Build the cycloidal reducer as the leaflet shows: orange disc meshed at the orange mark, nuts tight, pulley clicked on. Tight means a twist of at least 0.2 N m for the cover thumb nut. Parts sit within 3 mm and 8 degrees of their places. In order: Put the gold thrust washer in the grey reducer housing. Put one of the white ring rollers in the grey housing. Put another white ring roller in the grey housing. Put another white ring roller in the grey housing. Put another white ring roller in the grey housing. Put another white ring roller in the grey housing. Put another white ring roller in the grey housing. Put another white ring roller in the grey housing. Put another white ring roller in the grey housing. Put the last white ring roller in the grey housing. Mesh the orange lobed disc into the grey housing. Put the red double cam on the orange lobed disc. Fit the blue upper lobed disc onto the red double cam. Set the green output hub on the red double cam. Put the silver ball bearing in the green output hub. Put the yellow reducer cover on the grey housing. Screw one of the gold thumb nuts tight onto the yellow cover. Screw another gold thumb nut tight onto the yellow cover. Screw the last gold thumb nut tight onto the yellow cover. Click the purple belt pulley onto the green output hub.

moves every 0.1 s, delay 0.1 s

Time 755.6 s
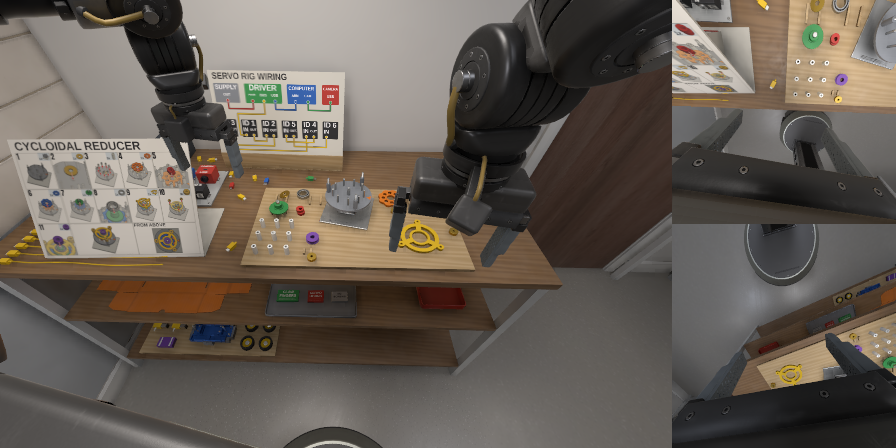C545 R535575306500600500402500520110e595503294 L437581363500600500598500480110e396507317 E512546

hold
R500498500 L500498500
R500492500e500492500 L500492500e500492500
R500484500e500484500 L500484500e500484500
R500477499e500477499 L500476499e500478500
R500472499e500475498 L500472499e501475499
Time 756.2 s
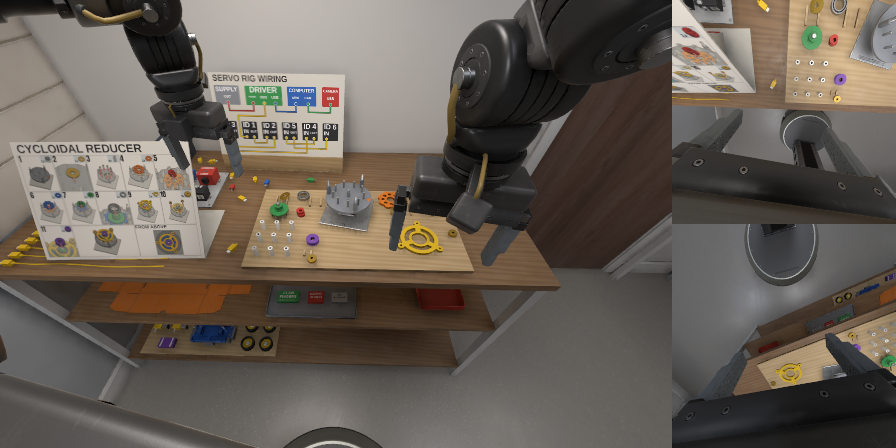C545 R535574306500600500402500520110e595501294 L437580363500600500598500480110e396506317 E512546

R500473500e500475499 L501473499e501475499
R500476500e500477500 L501476500e501476500
R500479500e500478500 L500479500e500478500
R500479500e500479500 L500480500e500479500
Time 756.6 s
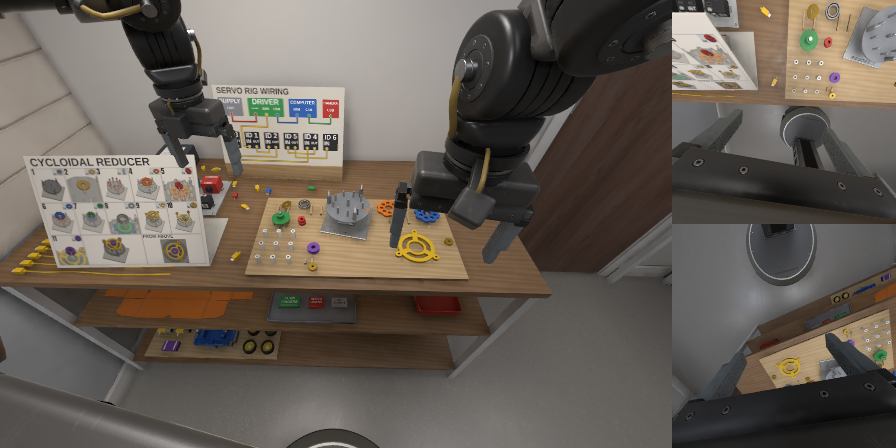C545 R534573306500600500402500520110e595501294 L437579363500600500598500480110e396505317 E512546

R500479500e500479500 L500479500e500480500
R500480499e500480500 L500479500e500480500
R500480499e500480500 L500479500e500480500
R501482500e501481501 L500482500e499481500
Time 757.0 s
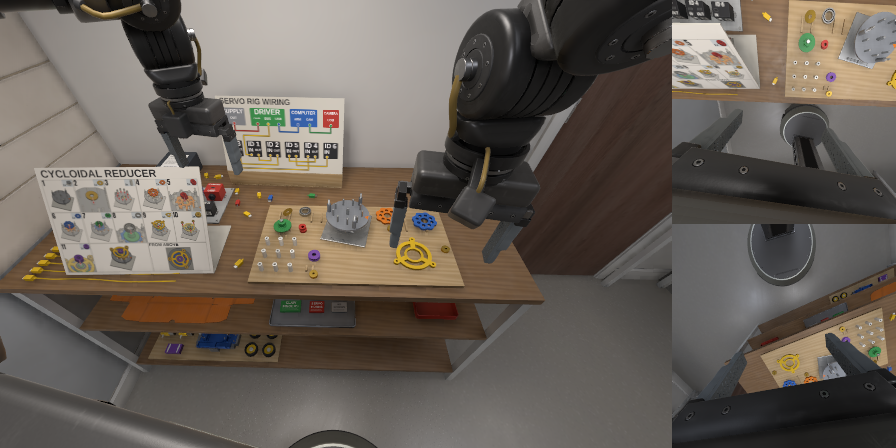C545 R534573306500600500402500520110e595501294 L437579363500600500598500480110e396505317 E512546

R501486500e501483503 L500486500e498483502
Le498490501
hold
hold
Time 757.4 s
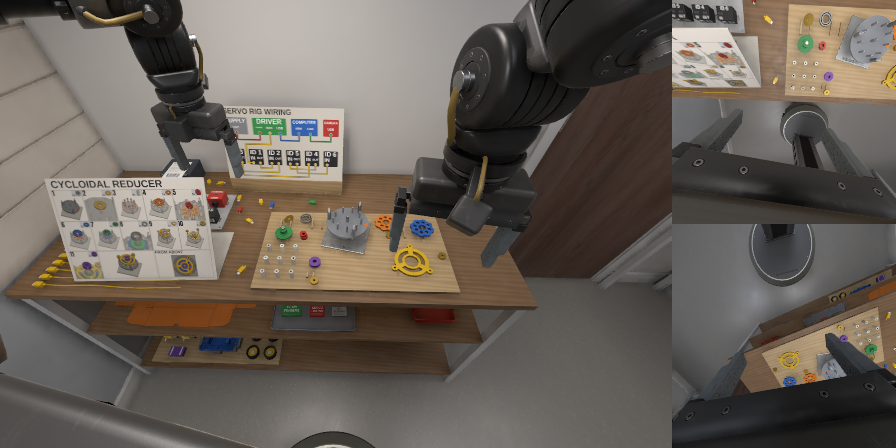C545 R535575306500600500402500520110e595503295 L437581363500600500598500480110e396508317 E512546

hold
R500498500
hold
B501500502
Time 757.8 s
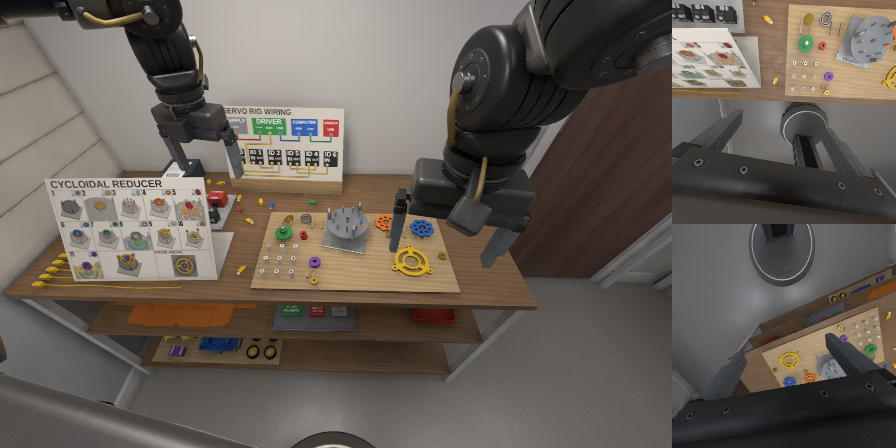C545 R535575306500600500402500520110e595503294 L437581363500600500598500480110e396507317 E512546

R500500500 B502500508
B504500516
B507500525
L498500500 B510500533
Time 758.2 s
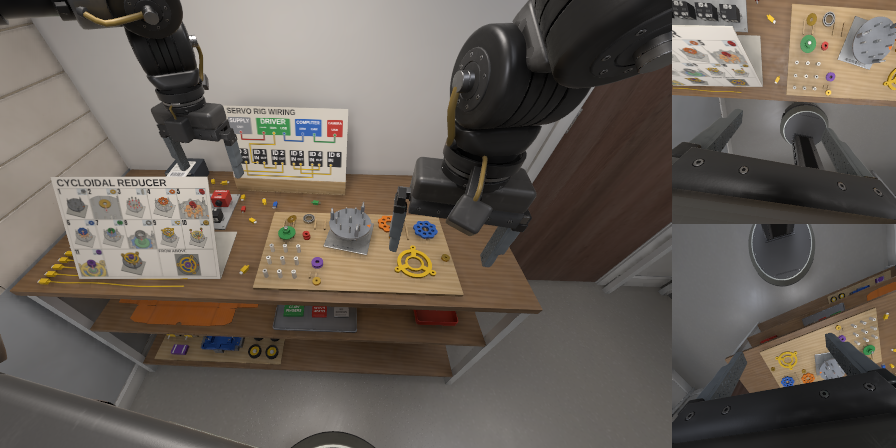C545 R535575306500600500402500520110e594503296 L436581363500600500598500480110e394507317 E512546

R498500501 B511500540
B513501547
B515501553
L499500499 B517501559
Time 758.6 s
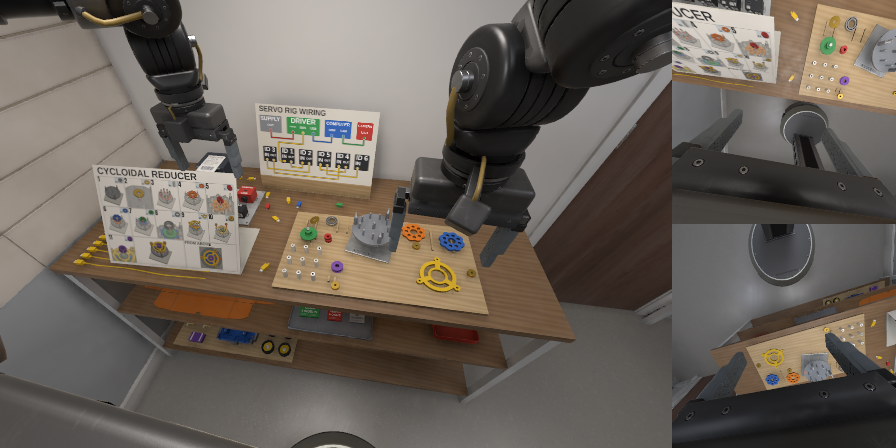C545 R534575306500600500402500520110e593503297 L436581363500600500598500480110e393507316 E512546

B518501564
L499500500 B520501569
R499500500 B521502575
B522502577
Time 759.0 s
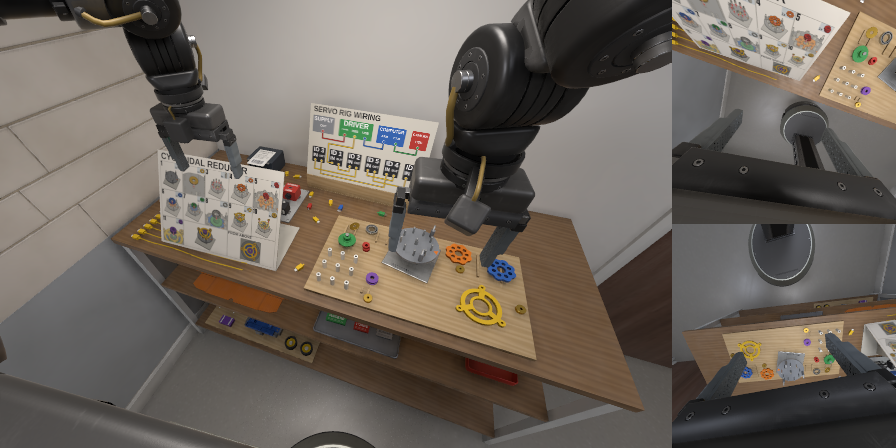C545 R534575306500600500402500520110e592503298 L436581362500600500598500480110e392507315 E512546

B523502580
R499499500 B524502581
B524502583
L499500499 B524502583
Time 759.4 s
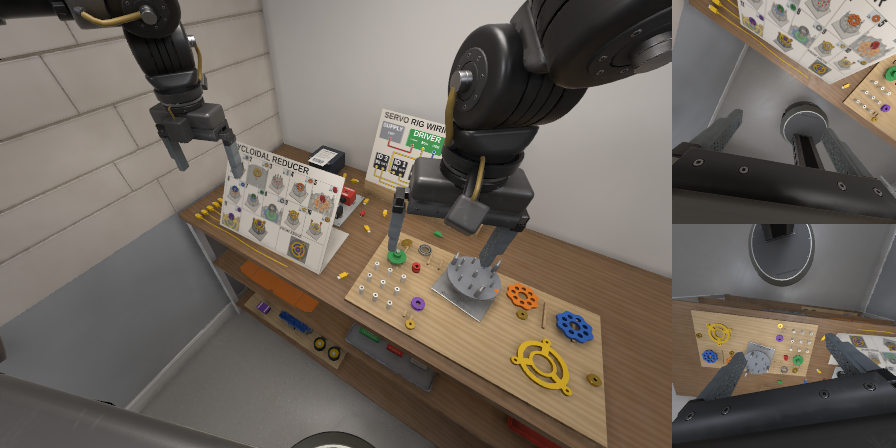C545 R534575307500600500402500520110e592503299 L436581362500600500598500480110e392507315 E512546

B523502582
B522502580
L500499499 B522502579
B522502575
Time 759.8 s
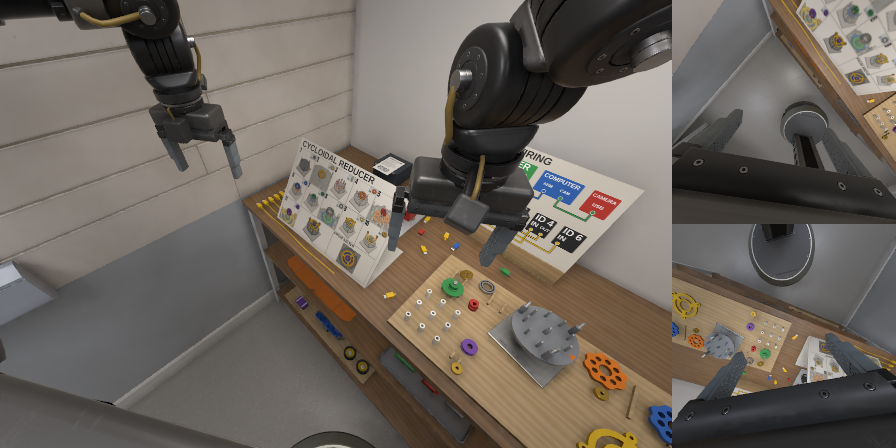C545 R534575307500600500402500520110e592503298 L436581362500600500598500480110e393507315 E512546

B521502573
B519502567
B518502563
B516501556
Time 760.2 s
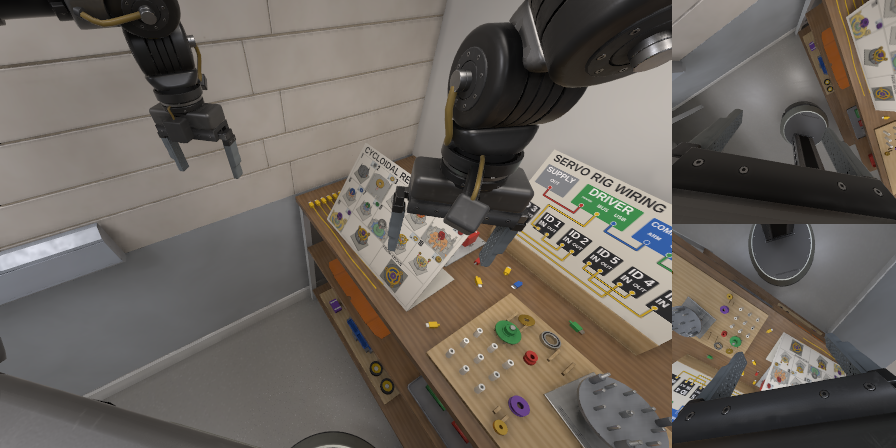C545 R534575306500600500402500520110e593503297 L436581362500600500598500480110e393507315 E512546

L501499499 B515501551
B513501545
R501500499 B510501538
B508501530
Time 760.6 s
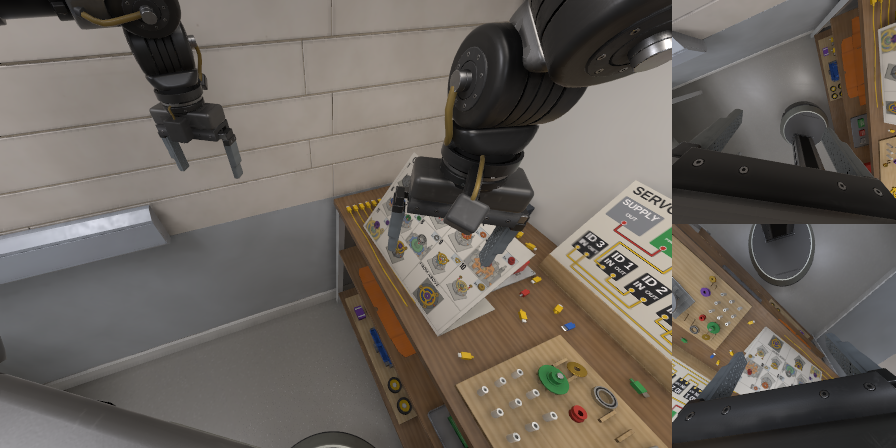C545 R534575306500600500402500520110e594503296 L436581362500600500598500480110e394507316 E512546

B506501522
L501499499 B504501515
R502500499 L502499500
hold
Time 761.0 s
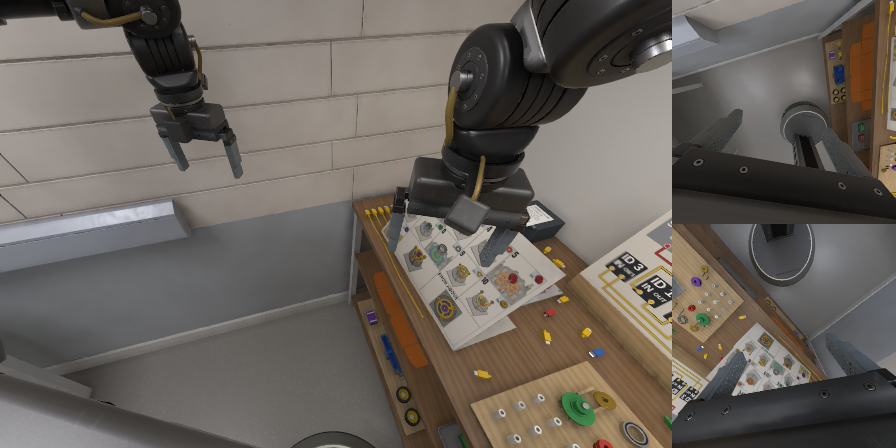C545 R534575306500600500402500520110e595503294 L436581363500600500598500480110e396507317 E512546

hold
hold
hold
hold
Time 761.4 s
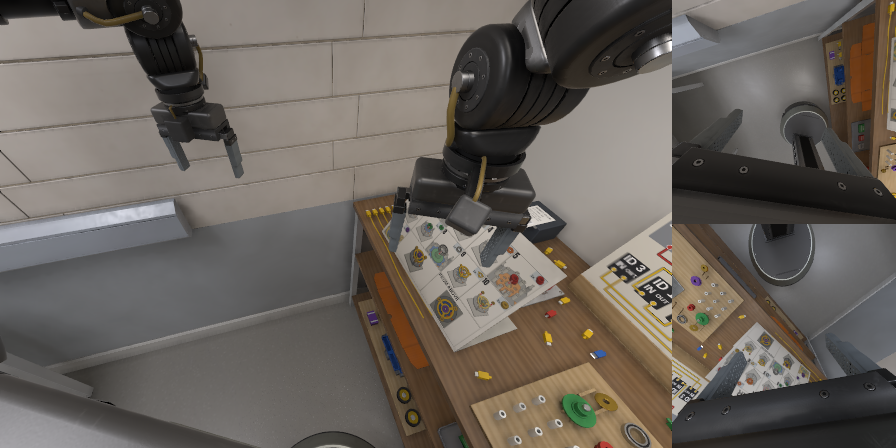C545 R534575306500600500402500520110e595503294 L436581363500600500598500480110e396507317 E512546

hold
hold
hold
B500500500 E494500
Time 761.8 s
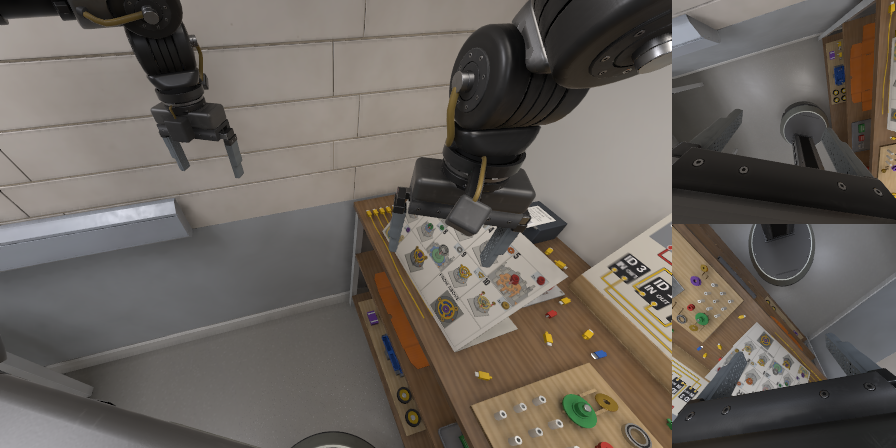C545 R535575306500600500402500520110e595503294 L437581363500600500598500480110e396507317 E512546

E476499
E447497
E413495
E384494
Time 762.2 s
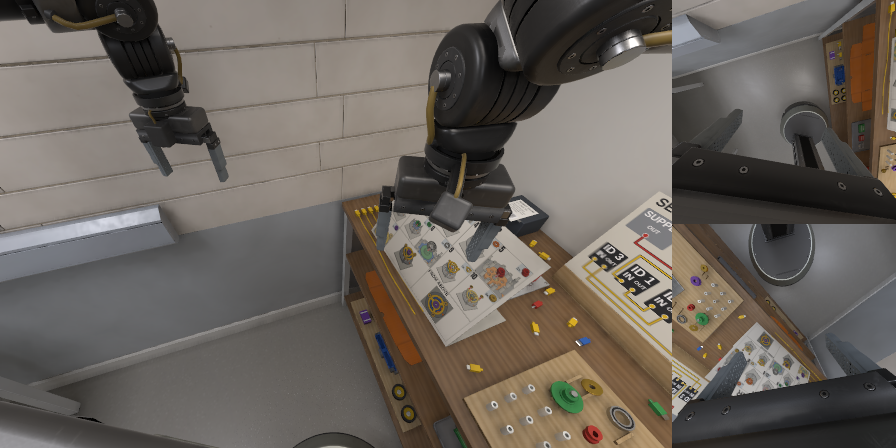C545 R520575311500600500400500502110e581503310 L413581349500600500600500498110e382508297 E502545

E362493
E350493
E350493
E362493
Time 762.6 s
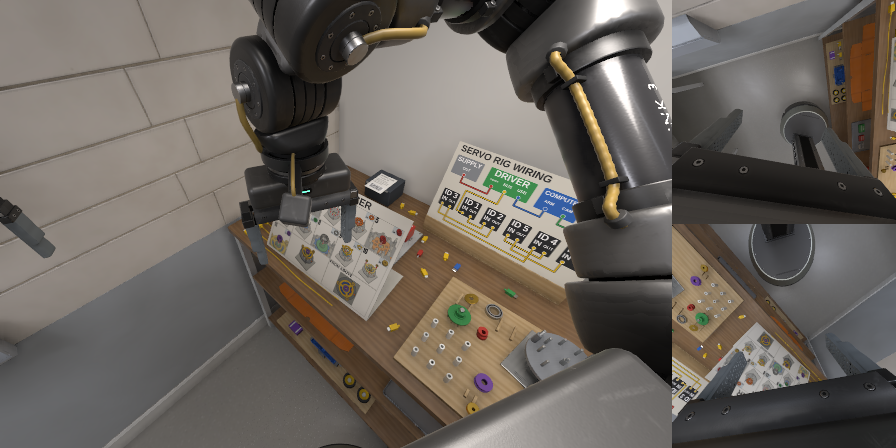C543 R475575309500600500413500451110e529504340 L365582287500600500587500549110e364508226 E471544

E382494
E412495
E448497
hold
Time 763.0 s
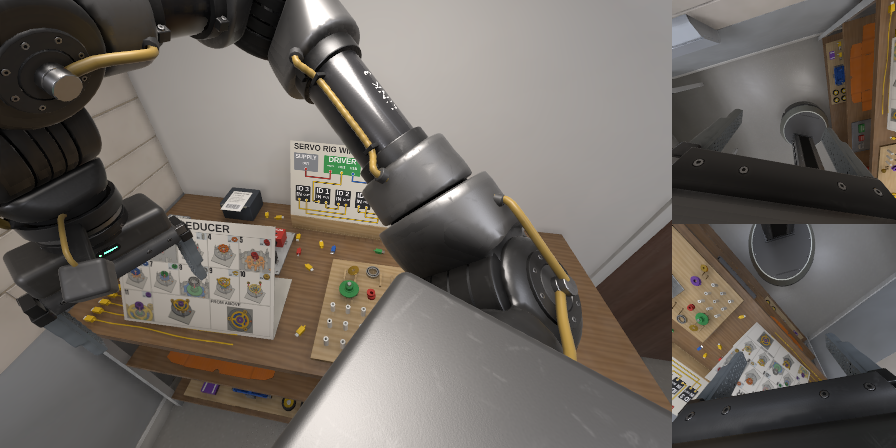C542 R440576288500600500447500415110e473504340 L353582216500600500554500584110e381509162 E443542

hold
hold
hold
hold
hold
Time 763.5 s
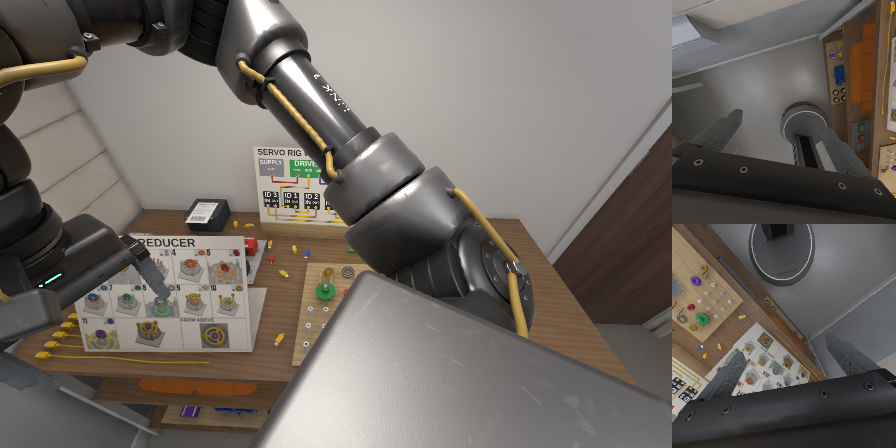C542 R437576284500600500451500413110e467504338 L354582208500600500549500587110e385509155 E440542

hold
R500496500e500496500 L500496500e500496500
R500488500e500488500 L500488500e500488500
R500480500e500480500 L500480500e500480500
R501474500e501476500 L501474500e501476500
R501471500e502474499 L501471500e502475501
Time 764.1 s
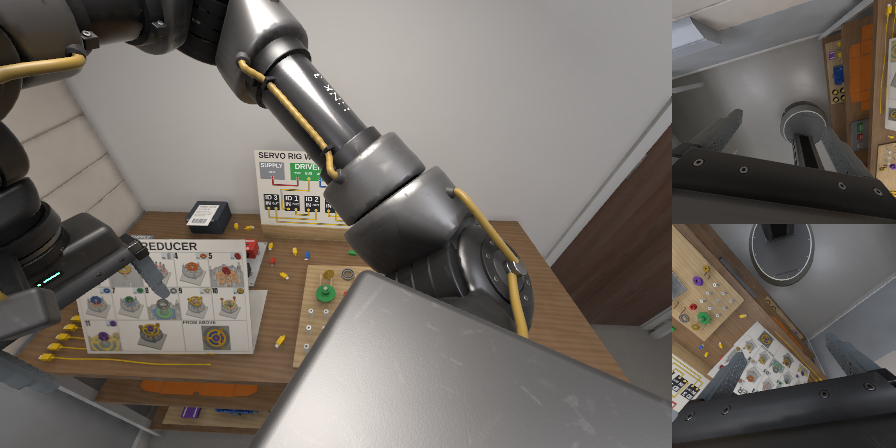C542 R437576284500600500451500413110e468502338 L354582208500600500549500587110e385507155 E440542

R501474500e502476499 L501474500e501477501
R500478500e500478500 L500478500e500479500
R500480500e499479500 L500480500e500479500
R500480500e499479500 L500480500e500479500
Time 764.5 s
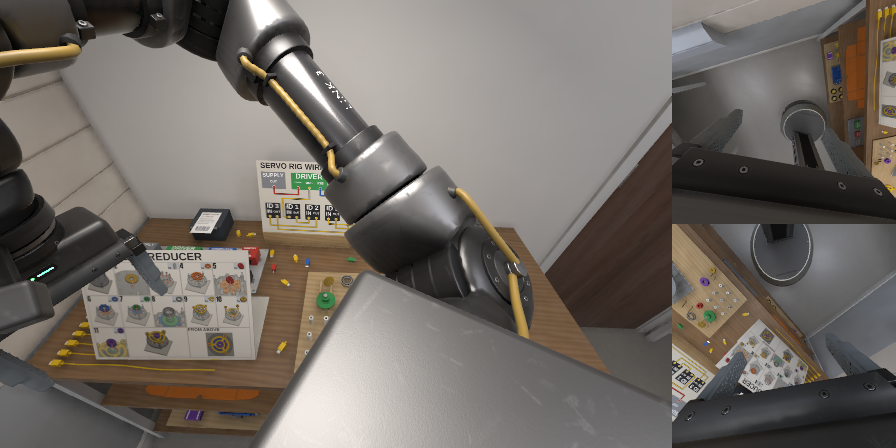C542 R437574284500600500451500413110e468502338 L354580208500600500549500587110e385507156 E440542

R500480500e500479500 L500479500e500479500
R501481500e499480500 L500480500e499480500
R501486500e497483501 L501485500e498482499
R500493500
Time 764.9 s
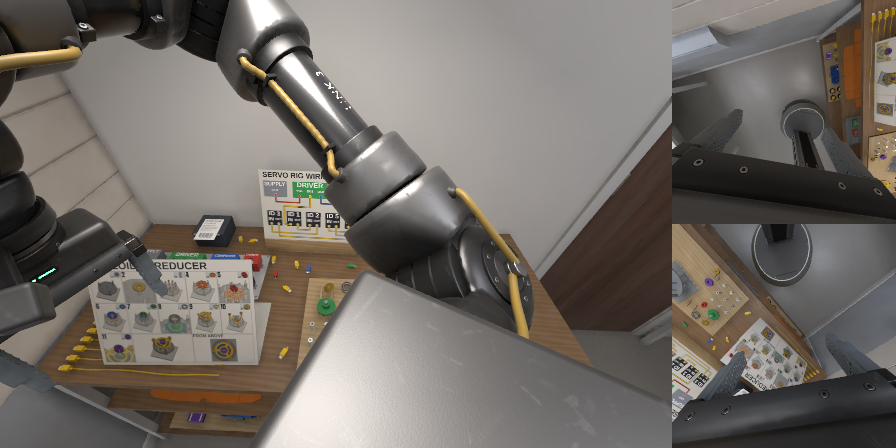C542 R437575284500600500451500413110e467503338 L354581208500600500549500587110e385507155 E440542

L500499500
hold
R500499500
hold
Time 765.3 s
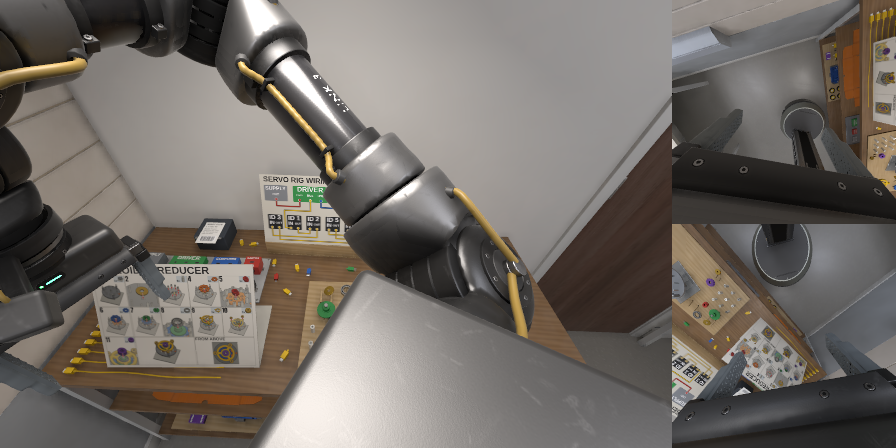C542 R437576284500600500451500413110e468504338 L354582208500600500549500587110e385509155 E440542

hold
B500500496
B500500485
B500500471
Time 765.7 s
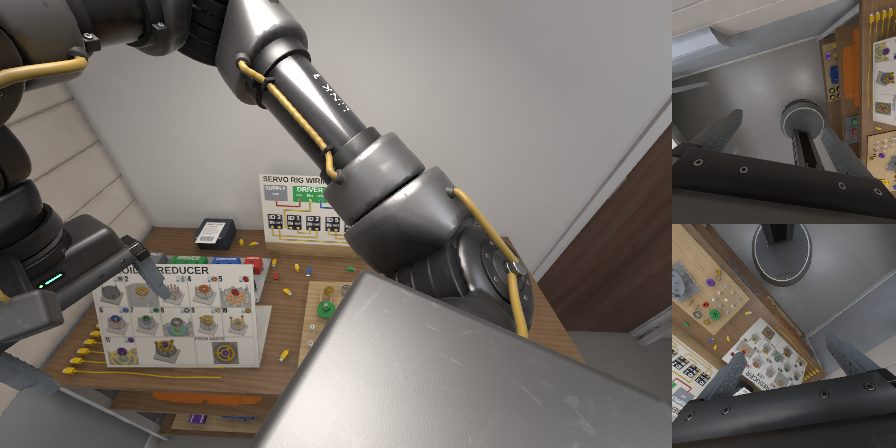C542 R438576284500600500451500413110e467504338 L354582208500600500549500587110e385509156 E440542

L500500503 B500500457
B500500445
R502500504 L501499504 B500500436
B500500430
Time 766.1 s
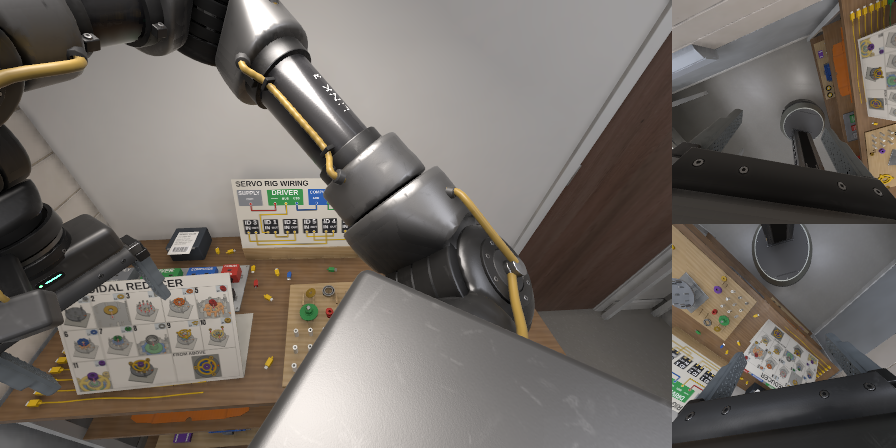C542 R438576284500600500451500413110e471504339 L354582208500600500549500587110e383509159 E440542

L501499501 B500500427
B500500428
B500500430
B501500434
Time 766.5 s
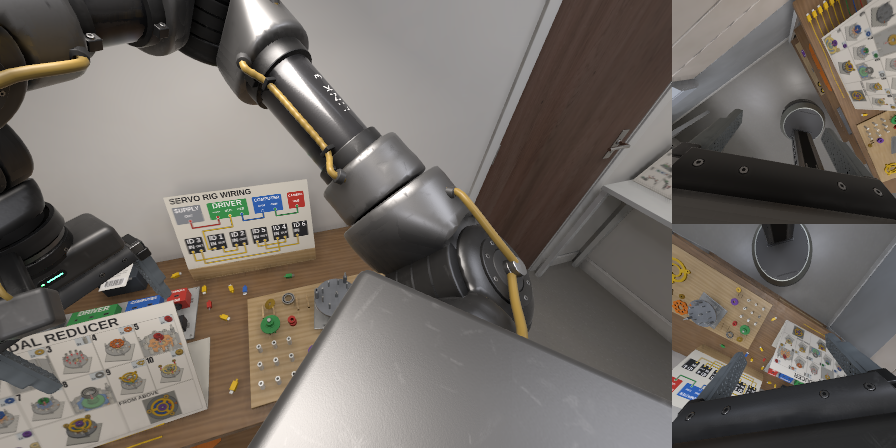C542 R438576284500600500451500413110e471504339 L354582209500600500549500587110e383509159 E440542

B501500444
B500500456
L500500498 B500500468
R500499497 B500500483
